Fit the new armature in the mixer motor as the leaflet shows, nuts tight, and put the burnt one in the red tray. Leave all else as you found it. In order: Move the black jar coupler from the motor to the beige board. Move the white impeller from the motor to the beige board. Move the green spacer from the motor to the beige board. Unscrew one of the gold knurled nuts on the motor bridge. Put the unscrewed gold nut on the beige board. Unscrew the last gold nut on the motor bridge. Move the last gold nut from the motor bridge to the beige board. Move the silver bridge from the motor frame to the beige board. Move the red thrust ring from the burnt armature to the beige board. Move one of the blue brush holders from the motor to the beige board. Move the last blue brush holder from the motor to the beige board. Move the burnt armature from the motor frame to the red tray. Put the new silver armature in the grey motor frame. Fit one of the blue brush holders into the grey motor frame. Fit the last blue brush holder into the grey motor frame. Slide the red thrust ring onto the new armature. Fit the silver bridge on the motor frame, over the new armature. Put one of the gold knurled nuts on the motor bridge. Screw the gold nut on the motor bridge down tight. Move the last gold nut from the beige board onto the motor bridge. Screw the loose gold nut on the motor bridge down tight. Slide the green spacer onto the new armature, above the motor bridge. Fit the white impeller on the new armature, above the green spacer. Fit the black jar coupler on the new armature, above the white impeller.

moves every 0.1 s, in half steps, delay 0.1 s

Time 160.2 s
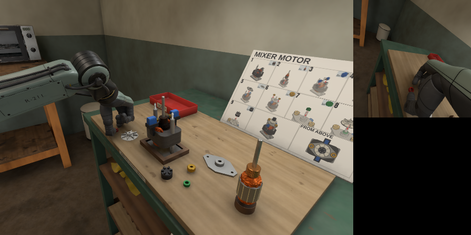C526 R452582395500600500518500598014t522533629i523579630m508553589r487548580e383532312

hold
R500496500
R500482500
R500466500
R500460500
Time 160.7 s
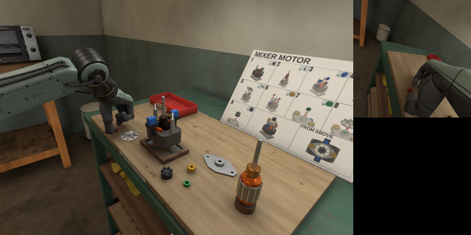C526 R452578395500600500518500598014t522533629i523579630m508553589r487548580e384532312

R500464500
R500478500
hold
hold
